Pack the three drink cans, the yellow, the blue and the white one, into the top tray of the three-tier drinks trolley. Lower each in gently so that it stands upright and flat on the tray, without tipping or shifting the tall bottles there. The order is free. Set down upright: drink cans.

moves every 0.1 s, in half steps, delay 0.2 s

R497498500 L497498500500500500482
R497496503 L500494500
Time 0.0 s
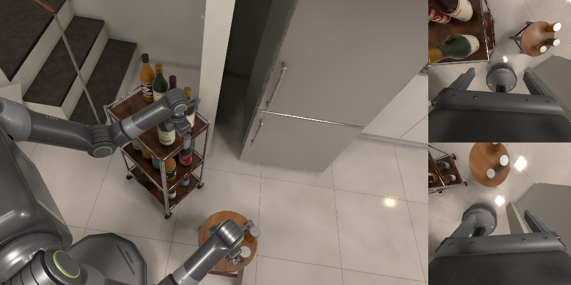C556 R536763314500600500561500421110e482726267 L491739415500600500561500421110e427711388

R498494504 L506488500500502497500
R500492508502500496500 L518482502502504493500
R502490511503502495500 L531476505503508489500
R502490514506502492500 L541472504505514482500
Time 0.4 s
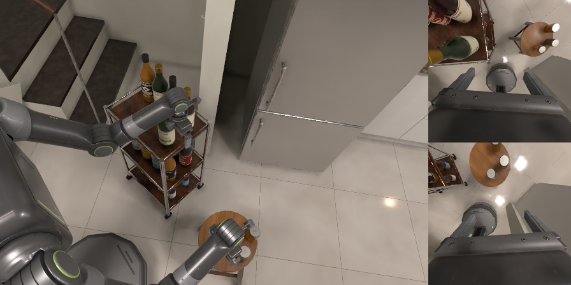C556 R536763315500600500561500421110e482726268 L492738415501600500560500420109e428710388

R502488514506502489500 L545470503506518476500
R501488516506504486500 L547468501503522473500
R502488517508504485500 L544468501503524473500
R503488519511504482500 L543466500502524472500
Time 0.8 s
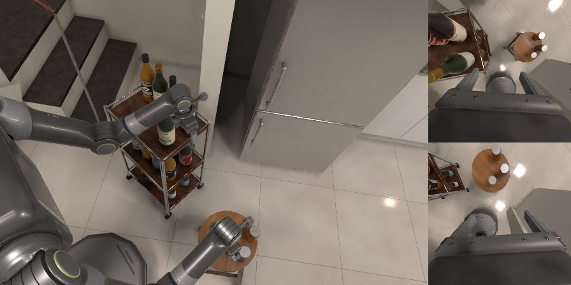C556 R537760318507600504560499420110e481727268 L502732416516599503550494414092e431707389

R503486519512504481500 L541460495500526473500
R503484519512504481500 L537448491498528477500
R503484519511504482500 L533436486497530481500
R505484517510504481500 L527428482495532486500
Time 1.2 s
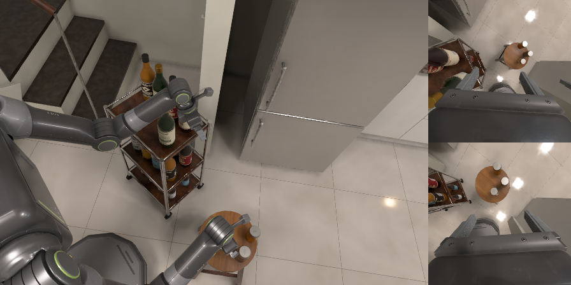C556 R538758322521597512557498418110e477729268 L512724415535594498531487406092e431706391

R505482517511504479500 L521420479495534488500
R505480517512504481500 L517418477495534488500
R505476517512504481500 L514418477495534488500
R503476516511504479500 L513420475497532487500
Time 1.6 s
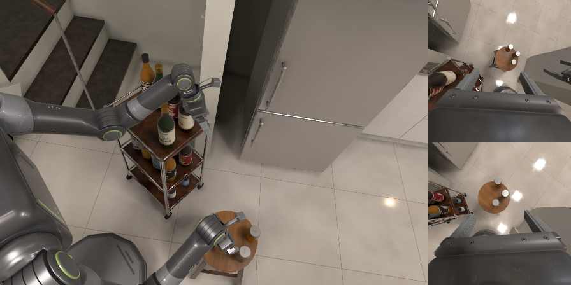C556 R540755326535592519554497416110e472731268 L519708411543589486505482402092e436698397

R503476516511504479500 L513420478497532484500
R503474516512504481500 L511422477497532484500
R503472516512504481500 L511422477495532483500
R503472513511502479500 L510422475495532483500
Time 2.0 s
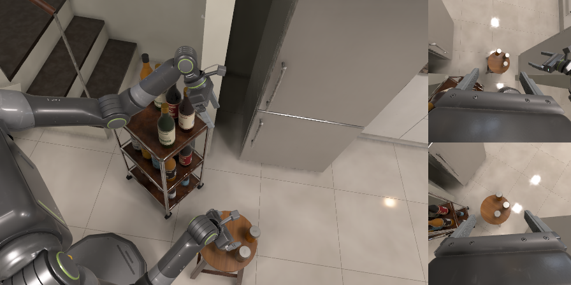C556 R541749330549583526551497414110e467733269 L523690406547584472478480404092e440688402

R503474513511502479500 L506420473495532483500
R502474511512504481500 L503416473497532484500
R502474511511504482500 L503414473497532484500
R502474511512504481500 L500414470497532484500
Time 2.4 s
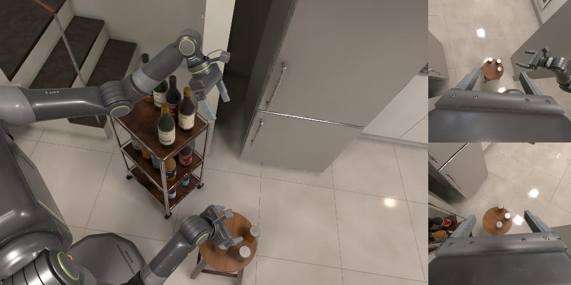C556 R543744333561572532548498413110e461735269 L526673400548577458453482414092e443677406

R502476511512504481500 L496416471497532484500
R501478510511502482500 L493416471498532483500
R501478510509502484500 L492418473501530483500
R501478510508502485500 L492418473501530483500
